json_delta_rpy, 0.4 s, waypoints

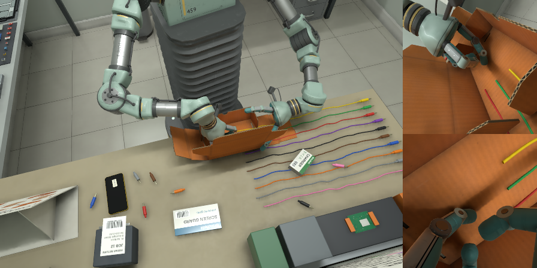R 483 -94 16, 10 28 -95, 93 31 19, 11, tips 0 1 146, 17 10 109, -17 9 108. L 495 18 88, -15 -95 -27, -83 27 -48, 142, tips 0 103 131, 84 -49 138, -89 -52 134. Base. Camera 926 -297 944, -47 13 -87, 38 92 -7

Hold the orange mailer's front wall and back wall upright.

{"right": {"position": {"x": -6.1, "y": -1.4, "z": -14.6}, "rotation": {"roll": -0.5, "pitch": 1.3, "yaw": 0.1}, "grip": 0.21, "thumb": {"thumb_x": 0.0, "thumb_y": -31.0, "thumb_z": 9.8}, "index": {"index_x": -0.3, "index_y": 0.5, "index_z": -0.1}, "middle": {"middle_x": 0.1, "middle_y": -0.4, "middle_z": 0.5}}, "left": {"position": {"x": 1.4, "y": 3.9, "z": -0.7}, "rotation": {"roll": 0.0, "pitch": -0.1, "yaw": 0.0}, "thumb": {"thumb_x": 0.0, "thumb_y": -8.7, "thumb_z": 6.9}, "index": {"index_x": -7.2, "index_y": 4.8, "index_z": 4.0}, "middle": {"middle_x": 9.1, "middle_y": 5.7, "middle_z": 5.6}}, "base": {"forward": 0.0, "left": 0.1, "turn_left": 0.0}}
